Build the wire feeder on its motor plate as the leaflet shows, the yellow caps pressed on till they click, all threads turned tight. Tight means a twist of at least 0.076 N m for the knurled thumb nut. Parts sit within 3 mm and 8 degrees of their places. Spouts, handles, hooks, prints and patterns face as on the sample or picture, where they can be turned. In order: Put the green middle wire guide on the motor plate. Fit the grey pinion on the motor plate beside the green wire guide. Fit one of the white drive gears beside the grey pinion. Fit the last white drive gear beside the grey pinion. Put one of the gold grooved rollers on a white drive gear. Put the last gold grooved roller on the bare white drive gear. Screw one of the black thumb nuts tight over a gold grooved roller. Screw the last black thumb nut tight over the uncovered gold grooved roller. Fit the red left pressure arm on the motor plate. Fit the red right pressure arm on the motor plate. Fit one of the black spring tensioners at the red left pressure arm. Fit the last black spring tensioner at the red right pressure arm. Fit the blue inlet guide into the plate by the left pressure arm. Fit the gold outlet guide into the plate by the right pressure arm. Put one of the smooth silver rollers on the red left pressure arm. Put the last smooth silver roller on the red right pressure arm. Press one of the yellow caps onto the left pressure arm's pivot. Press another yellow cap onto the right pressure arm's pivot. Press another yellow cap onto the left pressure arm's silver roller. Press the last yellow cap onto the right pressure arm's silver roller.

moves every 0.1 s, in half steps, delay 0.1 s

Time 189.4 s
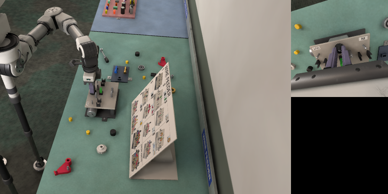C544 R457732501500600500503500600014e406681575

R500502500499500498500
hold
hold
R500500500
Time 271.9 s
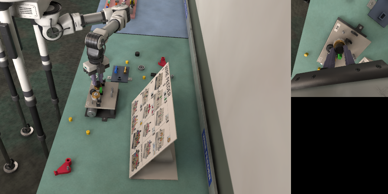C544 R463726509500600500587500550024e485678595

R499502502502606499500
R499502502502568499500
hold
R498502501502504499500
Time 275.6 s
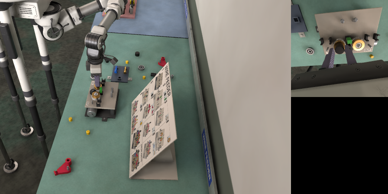C544 R463726509501600500522500402030e480659596

R500500500499386498500
R500500500499394498500e489470499
R500498500500434500500
R500500500498476501500
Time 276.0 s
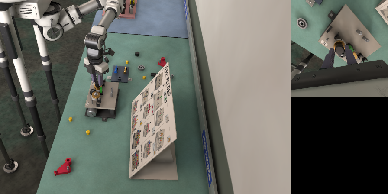C544 R462726509501600501584500445030e479656596

R500500500500496500500
hold
R500500500500500500491
R500502500500504500500
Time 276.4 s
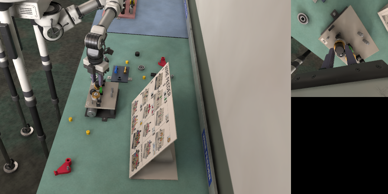C544 R462726509501600501586500449030e478655596

R500500500500516500500
R500500500500554500500
R500500500501590502500
R500500500501608502494
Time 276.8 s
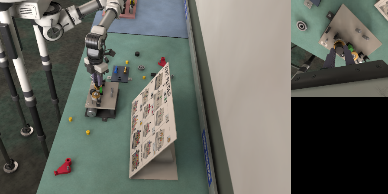C544 R463726509501600500570500428025e479657596

R500500500502612499500e516544498
R500500500502614499500
R500500500502614501500
R500500500502614501500
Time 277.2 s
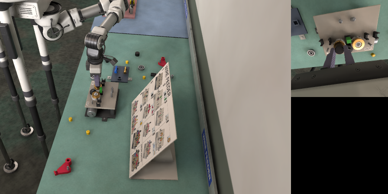C544 R463726509501600500485500401024e482667596

R500500500502612501500
R501500502502612501500e509536493
R501500502504614501500
R500500500504614499500
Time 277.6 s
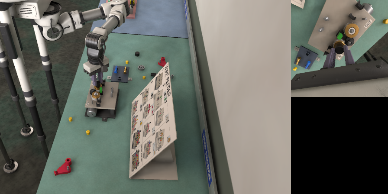C544 R463726509500600500423500436024e484673596

R500500500502614499500
R500500500502614499500
R500500500502612499500e501500498
R500500500502612499500
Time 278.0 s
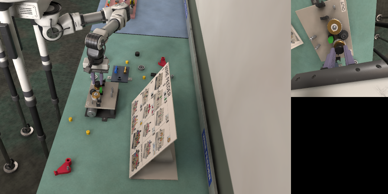C544 R463726509500600500401500514024e485679595

R501500502502614499500
R500500500502614499500e502506499
R498500501502612499500e498482501
R498500501502612499500
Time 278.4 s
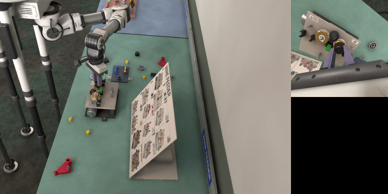C544 R463726509501600500443500582024e485680595

R501500502502614501500
R501500502502614501500e499490502
R498500501502614501500
R498500501502614501500
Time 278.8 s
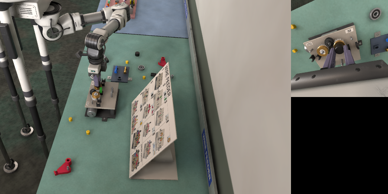C544 R463726509501600500522500598024e485679595

R498500501502614501500e503510495
R499500502504612499500e499482496
R501502502504612499500
R501502502504614499500
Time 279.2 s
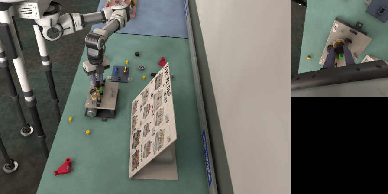C544 R463726509500600500591500541024e485680595

R501502502502606499500
R498502501502568499500
hold
R500502500502504499500
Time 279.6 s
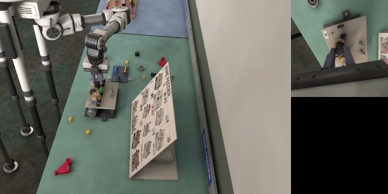C544 R463726509500600500600500491024e486683594

hold
hold
R501502502500494500510
R499500502500484500506
R498500501502448499500
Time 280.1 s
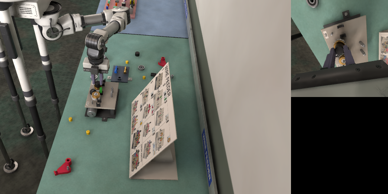C544 R463726509500600500600500493024e486683594

R500500500501410498500
R502500499499390498500
R500500500498386499500
R500500500498386501500
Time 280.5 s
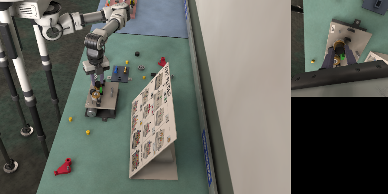C544 R463726509501600501584499554030e485678595

R500500500498386501500
R500500500500386500500
R500500500499388498500
R500498500499388498500
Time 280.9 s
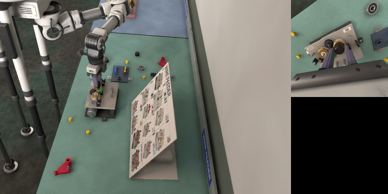C544 R462726509500600501516499599030e484672596

R501498502498386501500
R500500500498386501500
R500500500498388499500e484454502
R499500498499388498500
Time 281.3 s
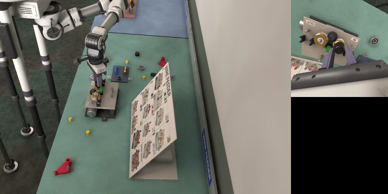C544 R463726509501600500431500572030e481661596

R500500500500386500500e494480500
R500498500498386501500e499500502
R500500500498388499500e499498502
R500500500499388498500e502506499
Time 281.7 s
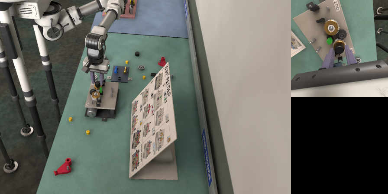C544 R462726509500600501400500508030e480659596

R500500500499386498500
R502500499498386499500e502510501
R500498500498386499500
R500500500498388501500e502506499
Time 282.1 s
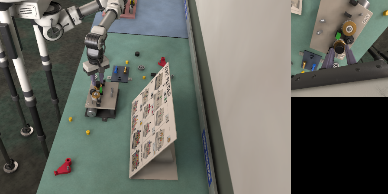C544 R463726509501600500435501424030e480659597

R500500500500388500500e502504499
R500500500500386500500e498494499
R500500500499386498500e500498500
R500500500499388498500e500498500
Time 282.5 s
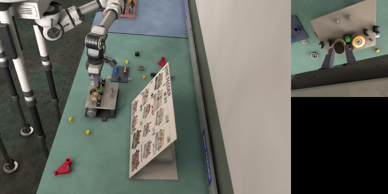C544 R463726509501600501512501401030e480658596

R500500500498388501500
R500500500498386501500e494486500
R500498500499394498500e501500498
R500500500500432500500
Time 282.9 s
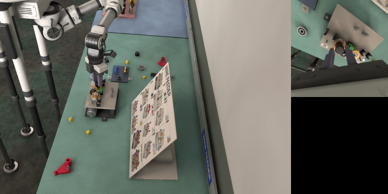C544 R462726509501600500580500440030e479657596

R500500500
R500500500500496500500
hold
R500500500500502500490
R500500500500506500500
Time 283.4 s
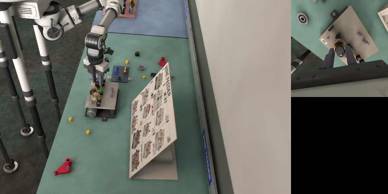C544 R463726509501600500586500449030e479656596

R500500500500516500500
R500500500500552500500
R498500501500590500500e511534501
R498500501502608501500
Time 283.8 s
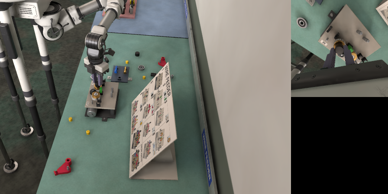C544 R463726509501600500570500428024e480660597

R498500501502612501495
R498500501501614502504e512544499
R498502501502614501500
R498502501502614501500
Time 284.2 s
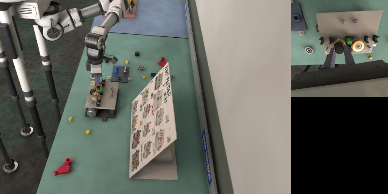C544 R463726509501600500505500400024e482666596

R498502501502614501500
R499502502502614501500e509536493
R499502502502612501500
R499502502504612501500
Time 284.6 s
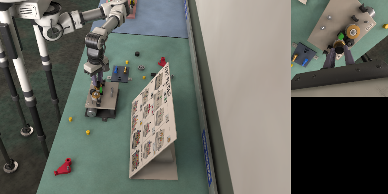C544 R463726509500600499423500437024e484676596

R499502502504614499500e507532490
R499502502502614499500e501510498
R499502502502614499500e498490501
R499502502502614499500
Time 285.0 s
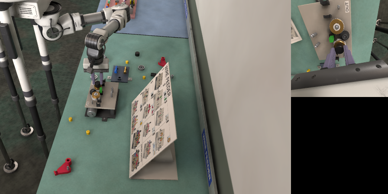C544 R463726509500600500400500504024e485679595

R501502502502608499500
R501502502502582499500
R500500500500488500500
hold
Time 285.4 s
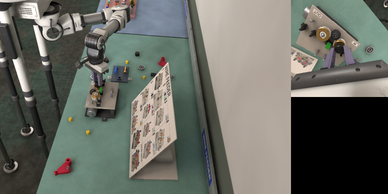C544 R463726509501600500428501569025e485680595

hold
hold
hold
R498500499500514500500
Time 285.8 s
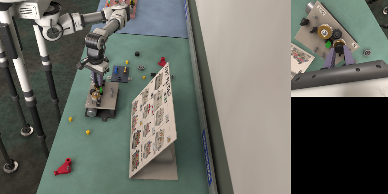C544 R463726509501600500417500555024e485679595

R498500499500526500500
R498500499499532502500
R498500499501534502500
R498500499500534500500e499494498
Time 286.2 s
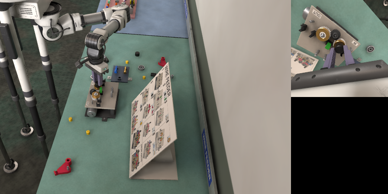C544 R463726509501600500430500571025e485681595

R498500499500532500500e497478505
R498500501500522500500
R500500500501512502500
hold
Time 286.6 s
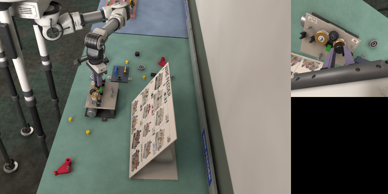C544 R463726509501600500440501580024e485678595

R500500500500504500500
R500500500499504498510
R500500500500504500506
hold
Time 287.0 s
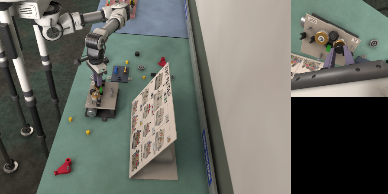C544 R463726509500600500441500580024e485678595

hold
hold
hold
R500498500
R500488500
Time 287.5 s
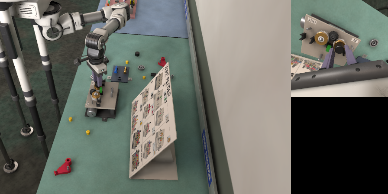C544 R463726509500600500442500581030e485678595

R501478504
R506474515500498500500
R515476531500496500510
R528484555500494500500
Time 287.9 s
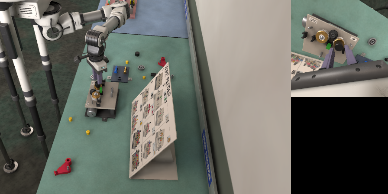C544 R463722510500600500441500581030e484676597

R537494575500490500500e453484586
R546502589500486500500e435474603
R548504597502484499500
R548508599500484500500
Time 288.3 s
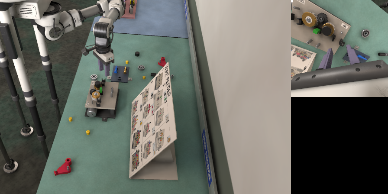C544 R471720524500600500436500577040e475674614

R550512598500484500500
R550516598502482499500
R548516597502482499500
R550518596502484499500e425488558
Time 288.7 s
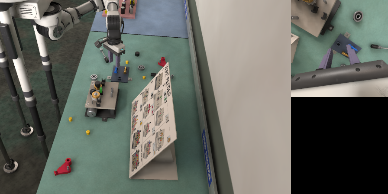C544 R481723545500600500427500568040e460678632

R550520596500484500500e427482550
R548520599501482498500
R548520597499482498500
R550520596500484500500
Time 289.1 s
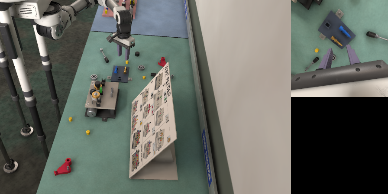C544 R491727566501600500419501558040e445678643

R550520596502484499500
R548520597502484499500
R547520593502484499500
R542518584500486500500
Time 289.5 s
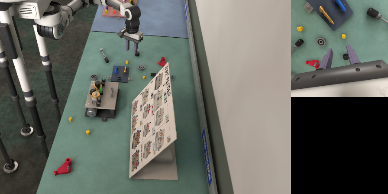C544 R503732589501600500412500547040e435682648

R537514573500490500500
R525510551502494499500
R515506531
R508502512
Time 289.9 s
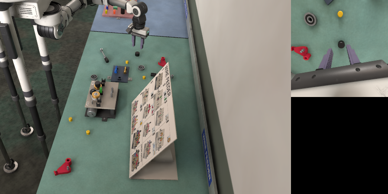C544 R509734602500600500409500541040e433683649

hold
R500500500
R500500500
R500502500
R498512501
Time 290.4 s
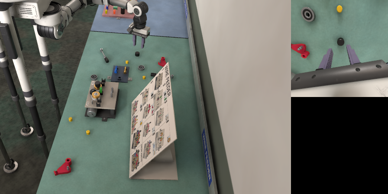C544 R510735604501600501409500541040e433683649

R496524501
R494536502
R494544502
R496544501
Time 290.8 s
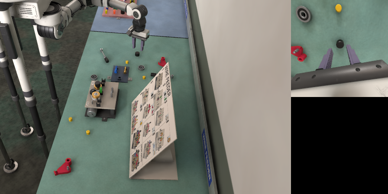C544 R509741604501600501409500541040e432685649

R498538501
R500528500
R500518500
R500508500
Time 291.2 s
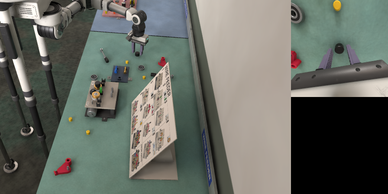C544 R509748604500600501409500541040e431690650

hold
hold
R500500500500500500480
hold
hold
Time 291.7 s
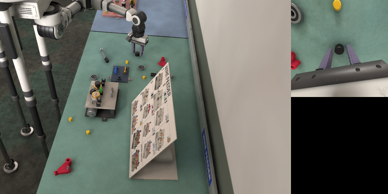C544 R509748604501600501409500541036e431690650

hold
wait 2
R502500499500500500493
R500500500500500500504
R500500500
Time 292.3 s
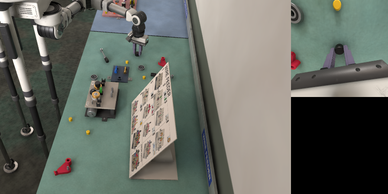C544 R509748604501600501409500541025e431690650

hold
hold
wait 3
R499488498
R499476496500498500500
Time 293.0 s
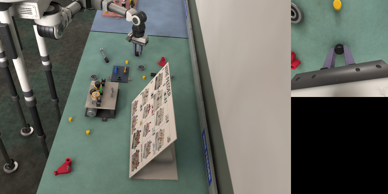C544 R509748604500600501409500541025e431690650

R495458489499492498500e502488501
R489446476500484500500
R480444458500468500500
R474450437498454501500
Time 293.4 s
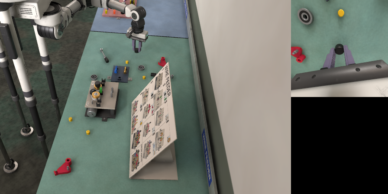C544 R507739600501600501406501533025e432687649

R465458420498444501500
R462466409498438501500
R459472404500434500500
R458474402500434500500
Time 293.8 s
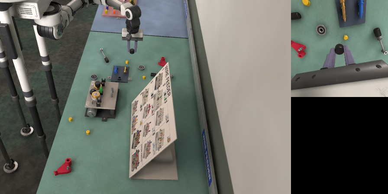C544 R500730583501600500400501491025e436680647

R458476400498434499500
R458476400498432499500
R458474402498432501500
R458474402498434501500
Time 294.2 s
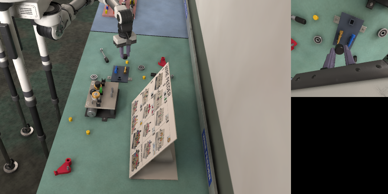C544 R490724559501600501420501441025e448670639

R458476402498434501500
R458478400498432499500
R458482400498432499500
R458486400498434501500e562472423
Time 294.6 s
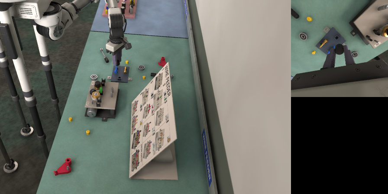C544 R481720538501600501457501410025e460658626

R458492400498434501500e570496416
R458496400498432501500e573512411
R457498398498432499500e564500401
R458498400498434499500e557504399
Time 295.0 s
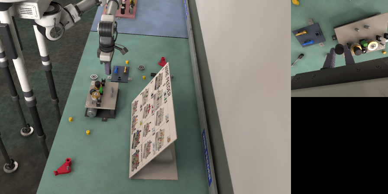C544 R472719517501600500504500400025e474657606

R459498405500438500500e548502397
R464500415498446501500e542516403
R470508429498460501500e530514421
R477518446498474501500e518508439
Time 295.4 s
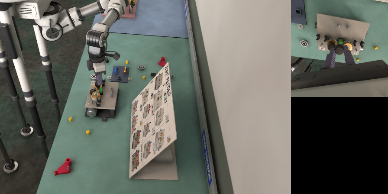C544 R465719500501600500539500408025e482658590

R486522466500486500500e510502462
R494522485500492500500e505506482
R497514497
hold
